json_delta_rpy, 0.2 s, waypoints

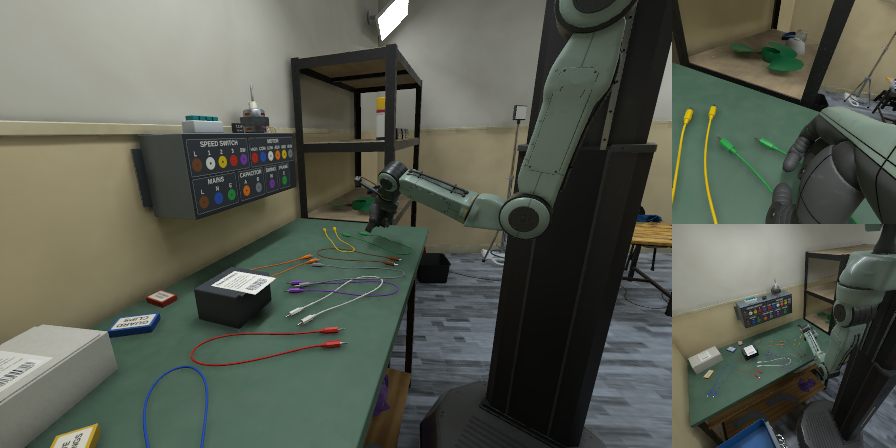R 52 -528 848, 15 -34 -93, -94 -35 -3, 7, tips 22 37 128, 24 75 130, 8 52 90, -14 48 80. Base. Camera 868 90 1173, -69 -67 -28, -69 73 -3

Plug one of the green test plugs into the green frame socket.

{"arm": {"position": {"x": 1.6, "y": -12.9, "z": 0.1}, "rotation": {"roll": -2.5, "pitch": 0.1, "yaw": -12.0}, "thumb": {"thumb_x": 0.0, "thumb_y": 0.8, "thumb_z": -0.4}, "index": {"index_x": -0.2, "index_y": -0.4, "index_z": 0.1}, "middle": {"middle_x": 0.0, "middle_y": 0.0, "middle_z": 0.1}, "ring": {"ring_x": 0.0, "ring_y": -0.7, "ring_z": -0.5}}, "base": {"forward": 0.1, "left": 0.0, "turn_left": 0.0}}
